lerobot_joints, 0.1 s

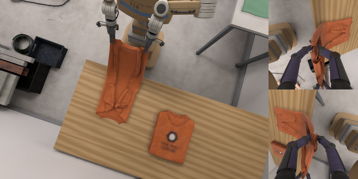R joints 144 14 -106 106 -70 29 -6, 396 -115 276, 31 5 -95, -94 -16 -31, 0, tips 0 -10 146, 0 6 148. L joints 144 13 -105 105 -70 29 -6, 395 110 277, 31 -5 -95, 94 -16 31, 1, tips 0 12 146, 0 -5 147. Torso joints 433. Base. Camera 750 141 1216, -10 -3 -99, -31 95 0
{"right_j1.pos": 144.1, "right_j2.pos": 14.1, "right_j3.pos": -105.8, "right_j4.pos": 106.5, "right_j5.pos": -70.2, "right_j6.pos": 29.1, "right_j7.pos": -5.6, "right_grip.pos": 0, "right_thumb_x.pos": 0.0, "right_thumb_y.pos": -10.4, "right_thumb_z.pos": 146.5, "right_index_x.pos": 0.0, "right_index_y.pos": 6.0, "right_index_z.pos": 147.9, "left_j1.pos": 144.0, "left_j2.pos": 13.1, "left_j3.pos": -105.4, "left_j4.pos": 105.5, "left_j5.pos": -70.5, "left_j6.pos": 29.4, "left_j7.pos": -5.6, "left_grip.pos": 1, "left_thumb_x.pos": 0.0, "left_thumb_y.pos": 12.5, "left_thumb_z.pos": 146.5, "left_index_x.pos": 0.0, "left_index_y.pos": -5.1, "left_index_z.pos": 147.0, "t1.pos": 432.7, "forward.pos": 0.0, "left.pos": 0.0, "turn_left.pos": 0.0}

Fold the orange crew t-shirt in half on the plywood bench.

{"right_j1.pos": 144.1, "right_j2.pos": 14.0, "right_j3.pos": -105.9, "right_j4.pos": 106.3, "right_j5.pos": -70.2, "right_j6.pos": 29.1, "right_j7.pos": -5.8, "right_grip.pos": 0, "right_thumb_x.pos": 0.0, "right_thumb_y.pos": 15.4, "right_thumb_z.pos": 132.2, "right_index_x.pos": 0.0, "right_index_y.pos": -29.4, "right_index_z.pos": 122.9, "left_j1.pos": 143.9, "left_j2.pos": 13.1, "left_j3.pos": -105.5, "left_j4.pos": 105.3, "left_j5.pos": -70.5, "left_j6.pos": 29.4, "left_j7.pos": -5.7, "left_grip.pos": 0, "left_thumb_x.pos": 0.0, "left_thumb_y.pos": -13.1, "left_thumb_z.pos": 132.9, "left_index_x.pos": 0.0, "left_index_y.pos": 29.0, "left_index_z.pos": 123.9, "t1.pos": 432.7, "forward.pos": 2.6, "left.pos": 0.0, "turn_left.pos": 0.0}
